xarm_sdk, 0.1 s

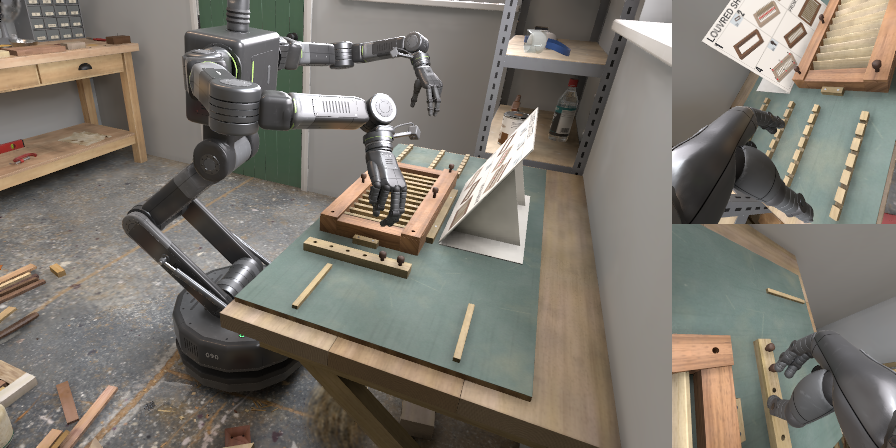R 536 -390 890, -15 -10 -98, 64 -77 -2, 30, tips 15 24 124, 24 69 125, 6 70 125, -10 40 66, -21 39 60. L 547 339 963, 0 0 -100, -66 75 0, 96, tips 15 12 123, 24 -106 124, 6 -106 125, -10 -40 66, -22 -39 60. Base. Camera 642 -1271 1333, -20 86 -47, 97 26 5
right.set_servo_cartesian([536.3, -389.9, 890.2, -178.9, 10.2, 39.8])
right.set_gripper_position(268)
right.move_thumb(15.3, 24.0, 124.0)
right.move_index(24.2, 69.0, 125.2)
right.move_middle(5.8, 69.6, 125.1)
right.move_ring(-9.6, 40.0, 65.6)
right.move_little(-21.2, 38.8, 59.8)
left.set_servo_cartesian([546.9, 338.7, 963.5, -179.9, -0.3, -138.8])
left.set_gripper_position(850)
left.move_thumb(15.4, 12.1, 123.1)
left.move_index(23.6, -105.6, 124.3)
left.move_middle(6.2, -106.3, 125.4)
left.move_ring(-9.8, -40.1, 66.1)
left.move_little(-21.6, -39.1, 59.8)
base.move(0.0, 0.0, 0.0)

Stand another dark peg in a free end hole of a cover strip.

right.set_servo_cartesian([551.8, -435.3, 877.1, -179.9, 10.3, 32.1])
right.set_gripper_position(271)
right.move_thumb(14.6, 23.5, 123.9)
right.move_index(24.2, 68.6, 125.2)
right.move_middle(5.8, 69.7, 125.0)
right.move_ring(-9.7, 39.3, 65.0)
right.move_little(-21.0, 38.7, 59.8)
left.move_thumb(15.6, 11.6, 123.0)
left.move_index(23.5, -105.8, 124.7)
left.move_middle(6.1, -106.5, 125.7)
left.move_ring(-9.9, -40.4, 65.6)
left.move_little(-21.4, -39.1, 59.9)
